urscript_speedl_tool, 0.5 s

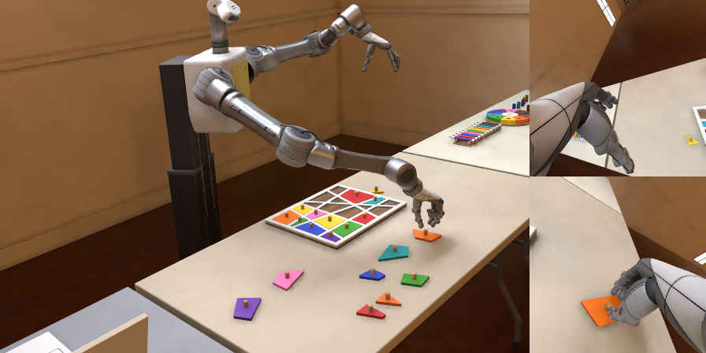R 484 839 1681, 0 100 0, 96 0 28, 22, tips 15 32 134, 26 70 136, 7 70 135, -11 44 71. L 431 415 2221, 0 100 0, -97 0 24, 104, tips 9 10 133, 25 -112 135, 7 -113 135, -11 -113 131. Base. Camera 892, -2 35 93, 100 7 0

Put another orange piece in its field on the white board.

speedl(in_tool([-0.001, -0.001, 0.050, 0.00, 0.00, 0.00]), a=5) # right
rq_move(246) # right
set_thumb([0.001, 0.010, 0.000]) # right
set_index([0.000, -0.016, 0.000]) # right
set_middle([0.000, -0.016, 0.000]) # right
set_ring([0.000, 0.000, 0.000]) # right
speedl(in_tool([0.000, 0.000, 0.000, 0.00, 0.00, 0.00]), a=5) # left
rq_move(0) # left
set_thumb([0.000, 0.000, 0.000]) # left
set_index([0.000, 0.000, 0.000]) # left
set_middle([0.000, 0.000, 0.000]) # left
set_ring([0.000, 0.000, 0.000]) # left
set_base([0.000, 0.000, 0.000])
